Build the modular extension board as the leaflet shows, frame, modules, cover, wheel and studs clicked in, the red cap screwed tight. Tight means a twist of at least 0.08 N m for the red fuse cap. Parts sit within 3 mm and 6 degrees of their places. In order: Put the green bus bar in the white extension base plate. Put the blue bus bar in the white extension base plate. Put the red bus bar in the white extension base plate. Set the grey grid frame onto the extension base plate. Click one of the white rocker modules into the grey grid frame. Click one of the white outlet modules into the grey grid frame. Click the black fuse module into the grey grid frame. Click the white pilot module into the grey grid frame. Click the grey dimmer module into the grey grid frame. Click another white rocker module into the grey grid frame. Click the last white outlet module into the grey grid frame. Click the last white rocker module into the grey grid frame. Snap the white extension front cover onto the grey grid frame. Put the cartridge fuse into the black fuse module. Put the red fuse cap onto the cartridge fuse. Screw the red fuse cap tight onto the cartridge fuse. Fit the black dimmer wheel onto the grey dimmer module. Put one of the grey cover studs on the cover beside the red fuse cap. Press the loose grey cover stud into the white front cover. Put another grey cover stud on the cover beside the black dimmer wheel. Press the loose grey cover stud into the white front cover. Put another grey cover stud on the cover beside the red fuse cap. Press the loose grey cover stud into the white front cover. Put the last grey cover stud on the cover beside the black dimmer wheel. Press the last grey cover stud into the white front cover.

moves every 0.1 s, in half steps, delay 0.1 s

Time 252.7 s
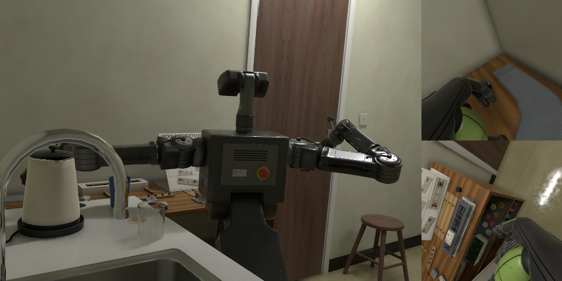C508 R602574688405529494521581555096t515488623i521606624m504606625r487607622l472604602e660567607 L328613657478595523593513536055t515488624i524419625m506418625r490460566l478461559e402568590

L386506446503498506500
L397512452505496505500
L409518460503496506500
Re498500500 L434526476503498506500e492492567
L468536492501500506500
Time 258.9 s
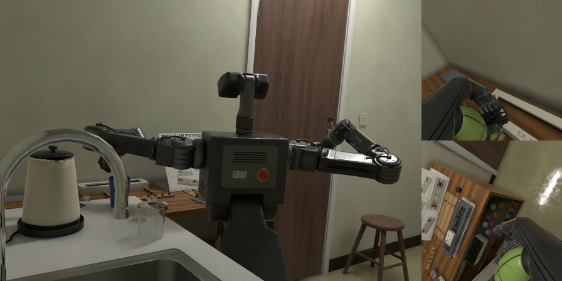C508 R603575689405529494521581555096t515488623i521606624m504606625r487607622l472604602e660567608 L395604712486593535599516498016t515469624i524437625m505438624r490458556l478459551e400557624

L601506510500572500500
L591506499500574500500
L582508491500574500500e494508446
L575508486500574500500
L572508484500576498500
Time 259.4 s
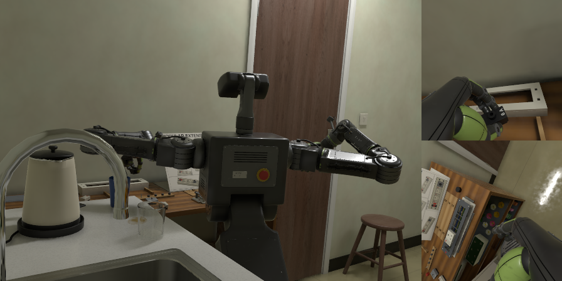C508 R603575689405529494521581555096t515488623i521606624m504606625r487607622l472604602e660567608 L422606715509593536578516440016t515469624i521437625m504438624r490457556l478459551e399559617

L570512483500576498500
L570510485500574500500
L570508485500574500500
L571508487502574498500
L571510487502574498500
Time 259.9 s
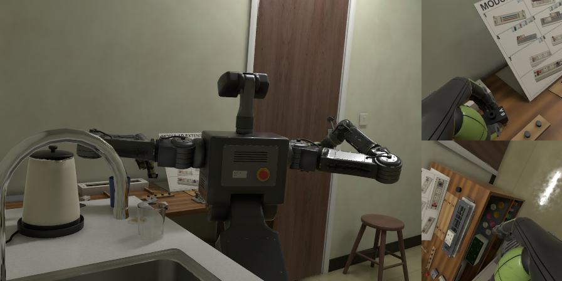C508 R603575689405529494521581555096t515488623i521606624m504606625r487607622l472604602e660567607 L443608710529593521523515404016t515469624i521437625m504438624r490457556l478459551e399561609

L571510489500574500500
L572508491500574500500e504486556
L573506490502574498500
L573508488502574498500t503464483i499520492m501516493
L575514486500574498500
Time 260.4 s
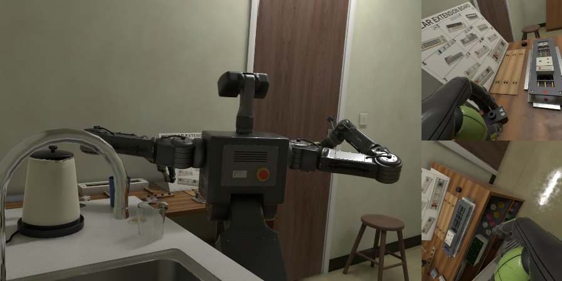C508 R603575689405529494521581555096t515488623i521606624m504606625r487607622l472604602e660567607 L463611706537593498457515411016t515469624i521437625m504438624r490457556l478459551e399559621

L571524489500570498500
L550550493500548500500
L526572497500526500500e514526542
L507568497e508522521
L500552498e503520507
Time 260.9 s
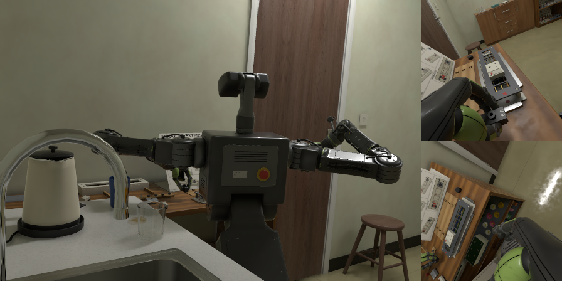C508 R603575689405529494521581555096t515488623i521606624m504606625r487607622l472604602e660567607 L478622703531593480419515443016t514469624i522437625m506437625r490457556l478459551e404564640

L498534500e503516506
L498522500e503508506
L500510500
hold
hold
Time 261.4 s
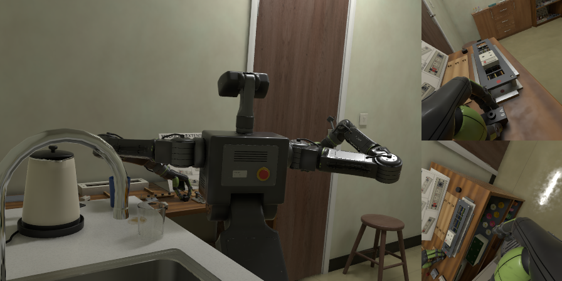C508 R603575689405529494521581555096t515488623i521606624m504606625r487607622l472604602e660567607 L478630703531593480419515444016t514469624i522437625m506437625r490457556l478459551e405568641

hold
Lt502481494i499510497m500509497
L498502500t501500500i500501500m500501500
Lt500502500i500498500m500498500
Lt500504500i500496500m500496500
Lt500510500i500489500m500490500r500501502l500501501
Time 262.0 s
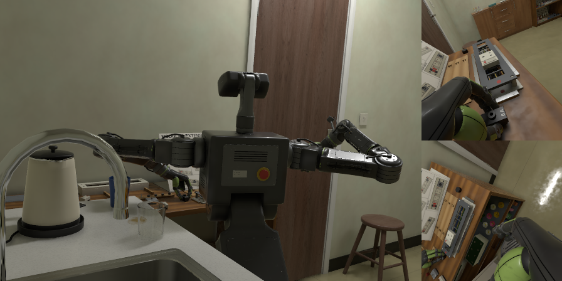C508 R603575689405529494521581555096t515488623i521606624m504606625r487607622l472604602e660567607 L478630703531593480419515444020t514471624i523436625m506436625r490457556l478459551e405568641

Lt501522499i500478499m500479499r500501504l501502505
Lt501522500i501484500m500484500l500501504
Lt501520500i501492500m500491500r500501506l500501503
Lt500514499r500501505l500501504
Lt499510499r500501505l501501504
